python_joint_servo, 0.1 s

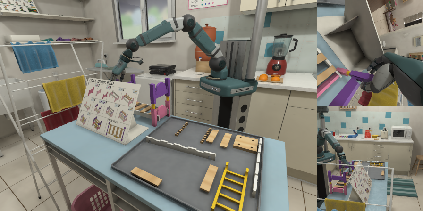R joints 6 37 77 30 -50, 737 -89 233, 11 -48 -87, 83 53 -19, 39, tips 15 20 124, 21 74 125, 4 74 126. Torso joints 637. Base. Camera 850 930 462, -32 -87 -37, -93 36 -4
arm.servo_j([0.106, 0.637, 1.347, 0.529, -0.878])
arm.gripper.move(0.039)
arm.move_thumb(0.015, 0.020, 0.124)
arm.move_index(0.021, 0.074, 0.125)
arm.move_middle(0.004, 0.074, 0.126)
torso.move(0.637)
base.move(0.000, 0.000, 0.000)

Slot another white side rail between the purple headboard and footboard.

arm.servo_j([0.107, 0.622, 1.328, 0.563, -0.878])
arm.gripper.move(0.038)
arm.move_index(0.021, 0.073, 0.125)
arm.move_middle(0.005, 0.075, 0.126)
